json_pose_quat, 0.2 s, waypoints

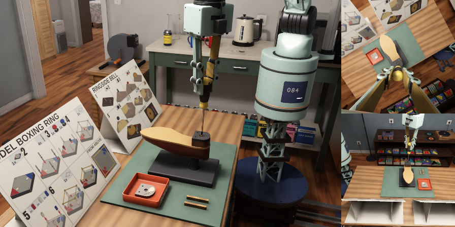R 697 -573 1165, 0 0 -100, -52 85 0, 32. Base. Camera 1602 -733 1505, -90 5 -43, 6 100 1
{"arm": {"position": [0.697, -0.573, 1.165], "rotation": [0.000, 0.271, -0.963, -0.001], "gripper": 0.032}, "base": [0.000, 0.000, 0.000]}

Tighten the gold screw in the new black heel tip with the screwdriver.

{"arm": {"position": [0.697, -0.573, 1.164], "rotation": [0.000, 0.434, -0.901, -0.001], "gripper": 0.000}}
